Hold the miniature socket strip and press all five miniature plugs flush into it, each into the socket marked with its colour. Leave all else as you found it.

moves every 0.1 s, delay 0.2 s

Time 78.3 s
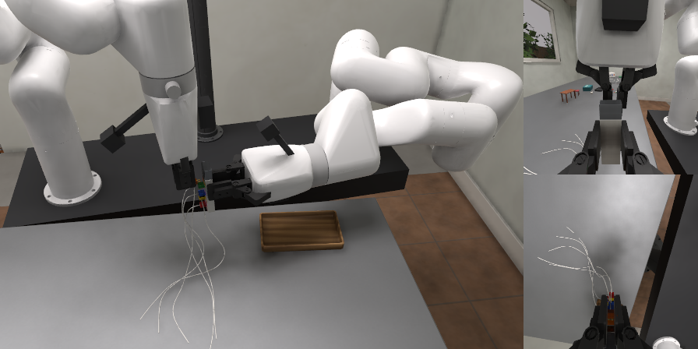C539 R468612391503600497471504596008e372530438 L480617393404500470470500596024e619616455

hold
hold
hold
hold
hold
hold
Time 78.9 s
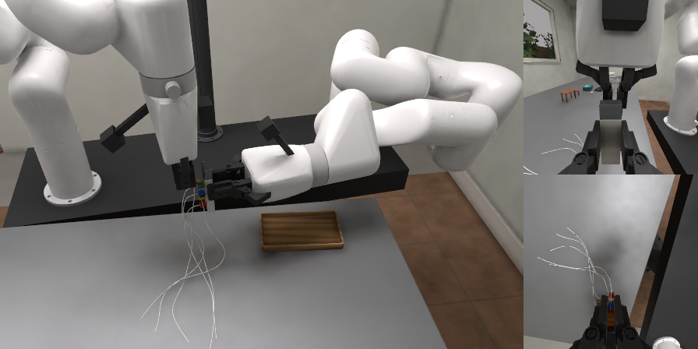C539 R468612391503600497471504596008e372530438 L480617393404500470470500596024e619616455

hold
hold
hold
hold
hold
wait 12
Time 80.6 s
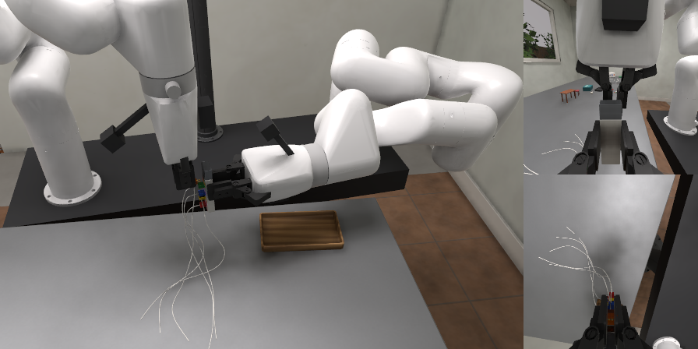C539 R468612391503600497471504596008e372530438 L480617393404500470470500596024e619616455

hold
R501501500
hold
R501501500501500499500
R501500500
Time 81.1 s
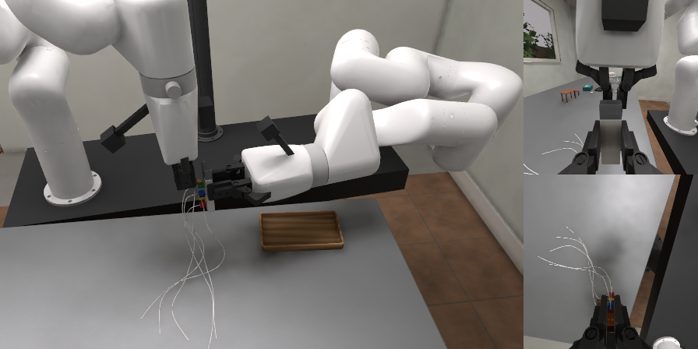C539 R469612391502600497471504596008e372530438 L480617393404500470470500596024e619616455

R501500500
R502500501
R503500500
R503500501
R504500501
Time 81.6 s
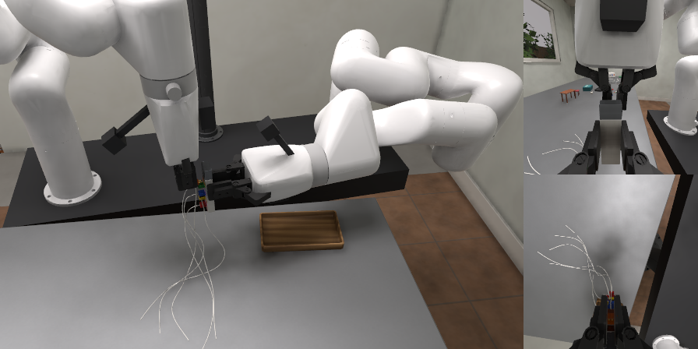C539 R469613391503600498471503596008e373530438 L480617393405500470470500595024e619616455

R505500501
R506500501500499499500
R506500502500499497500
R505500502501499496500
R504499501501500496500
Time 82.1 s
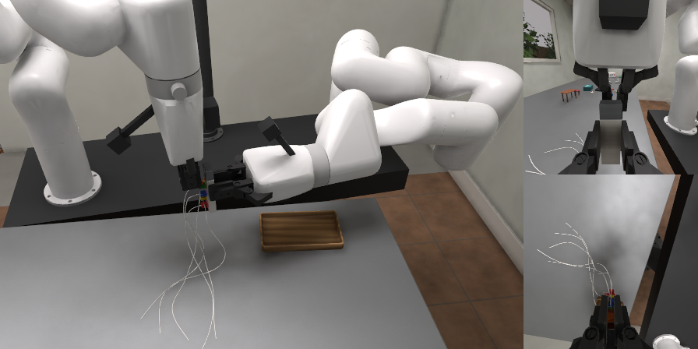C539 R471613391504600498470503595008e374530438 L480618392405500470470500595024e619616456

R504499501500500498500
R505498502499500500500
R505498502499499502500
R505498502499499503500
hold
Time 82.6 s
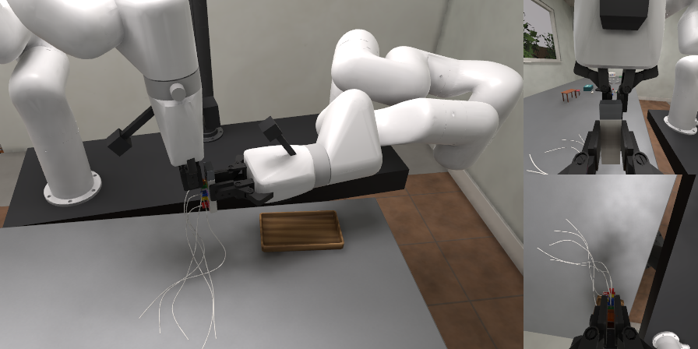C539 R471613391505600498471503596008e374530438 L481618392405500470470500595024e620615456

R503499501500500499500
R500500501
R499500501500500499500
R498500500
R498500500500501500500
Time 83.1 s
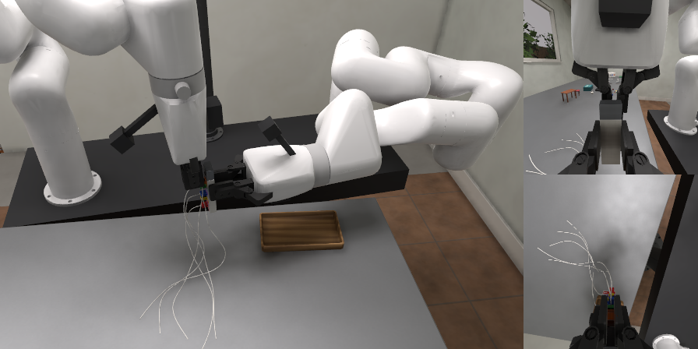C539 R472613391503600498470503595008e375530438 L480618392405500470470500595024e619616456

hold
hold
hold
R500500500500500500513
hold
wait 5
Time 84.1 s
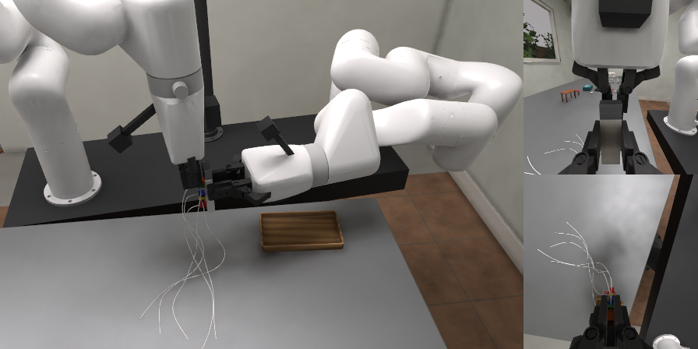C539 R471612391503600497471503596008e375530438 L480617393404500470470500596024e619616455

hold
R496498498501500498517
R490494496502500493500e474508495
R487491495504500487500e461514494
R490493497506500484500e457517494
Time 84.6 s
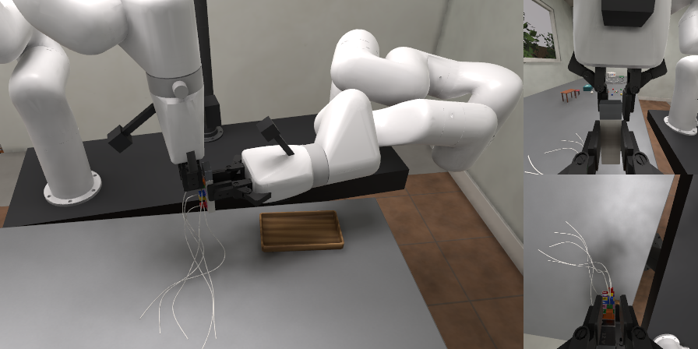C539 R471612391504600498470503595029e374530438 L480617392405500470470500595024e619616455

R494497499506499482500
R494498498507500481500
R495499498507500480500
R496498499506500480500
R496499499506499480500e465528495
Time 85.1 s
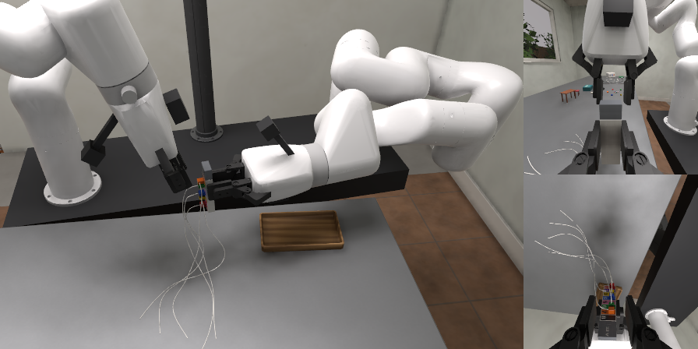C539 R466609390530595507471502596038e354538436 L480617393404500470470500596024e619616455

R498498499506499481500e467530493
R498499499507500481500
R500499500507500481500
R500499500507500480500
R502498499506500480500
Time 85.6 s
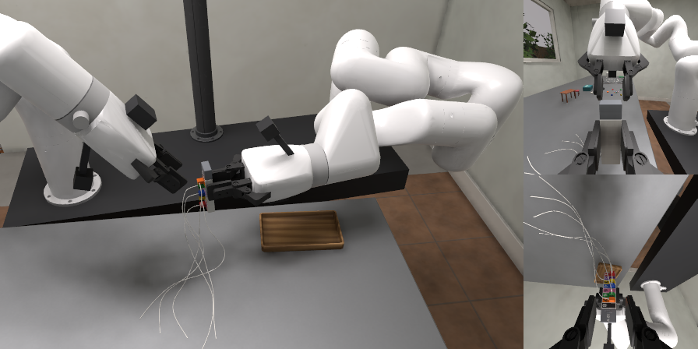C539 R465608389559579516471502596038e338552434 L480617393404500470470500596024e619616455

R503498501506500480500e478539491
R504498500506500481500e481540489
R504498501507500481500
R506498501507500481500
R506498501506500481500
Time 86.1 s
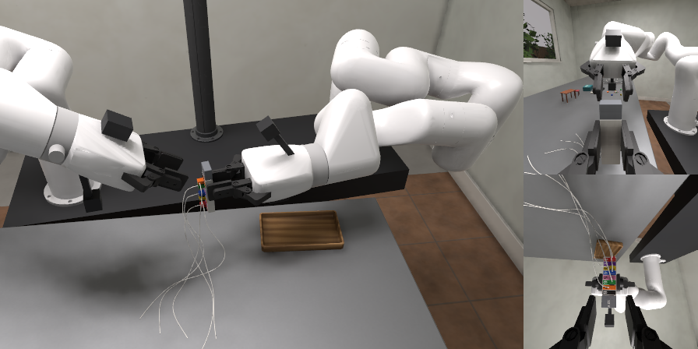C539 R466608389582552524471501596038e327569430 L479617393405500470470500595024e619616455

R508499502506500481500
R508499501506500480500
R511500503506500481500
R514501504505500484500e503548485
R518503506504500489500e508536482
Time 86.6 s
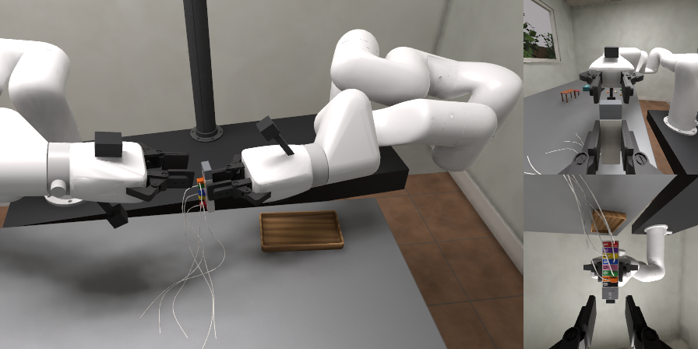C539 R469607389594519529471500596038e322591424 L480617393405500470470500595024e619616455

R515504504503500493500e508521484
R508503502e504508492
hold
hold
hold
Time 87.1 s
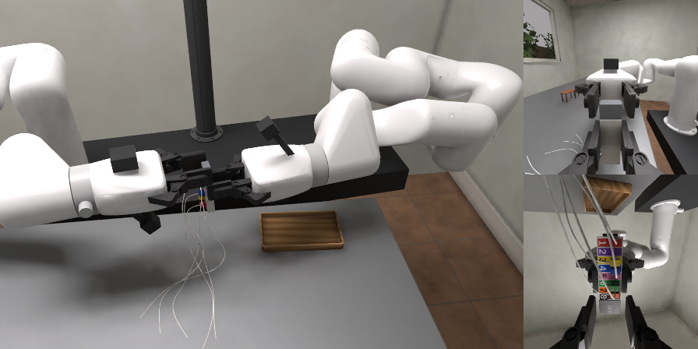C539 R476608391595500530470500595038e325607417 L479617393404500470470500596024e619616455

R500500500499500500462
hold
hold
hold
hold
hold
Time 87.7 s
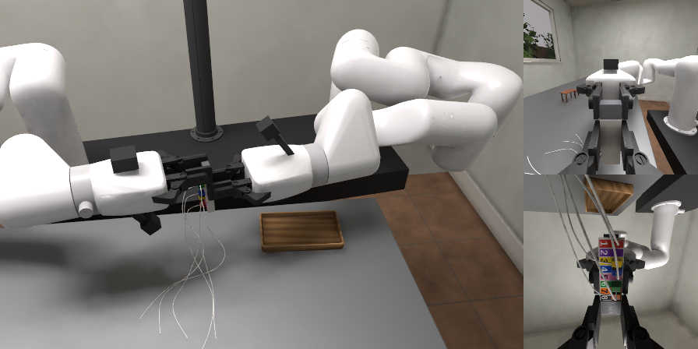C539 R476608391596501530470500596025e325607417 L479617393404500470470500596024e619616455

hold
hold
L500500500500500500514
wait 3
R499501499496500501500 L506500501
R497504498489500503500 L517500503
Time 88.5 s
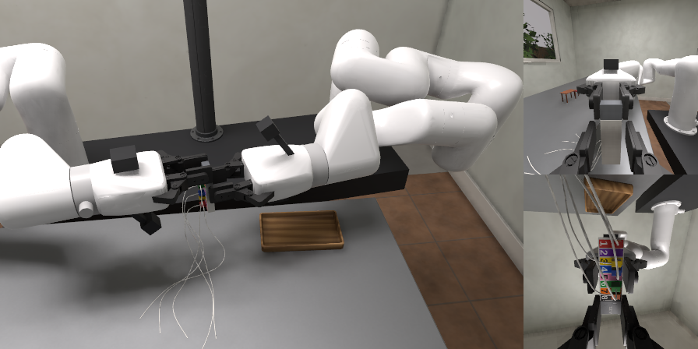C539 R476608391596501530470500596025e325607417 L480617393405500470470500595038e619616455

R495507497482499504500 L530500497
R495508496480498505500 L537500485e514452532
R495508495479498505500 L539500472e508447524
R495508496480497505500 L537499466e502455514
R494508497480496505500 L531500469
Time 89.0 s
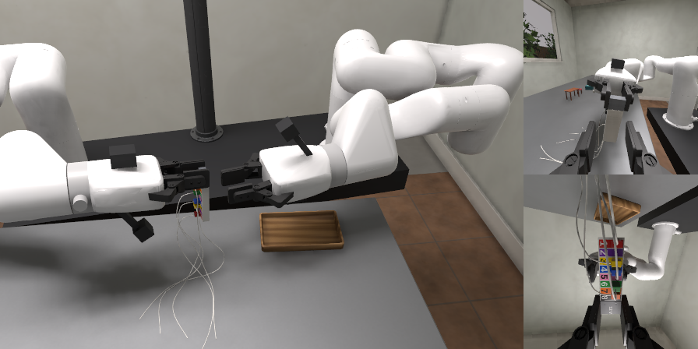C539 R474610390595511529469518593025e324601418 L489618391405500470470500595038e624605465

R494508496480496505500 L524500476
R494508497480495505500 L514500486
R495508496481494505500e501488501
R495508496481494505500 L501500498
R495508496481493505500
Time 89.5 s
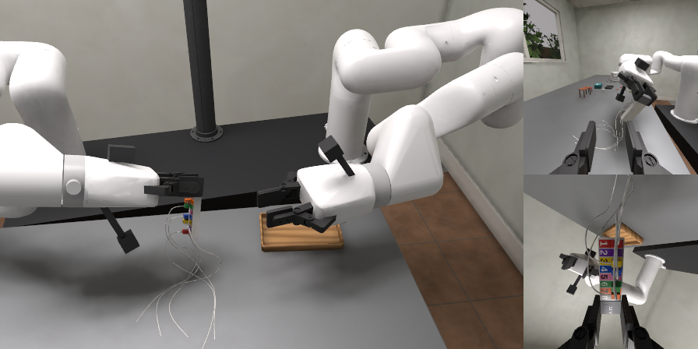C539 R471614389591530528461546580025e324591419 L503617378405500470470500595038e624591469

R494508497481492505500
R494508496482492505500
R495508497482492505500 L500500500
R495508497482491506500
R495508498482490506500e504490498
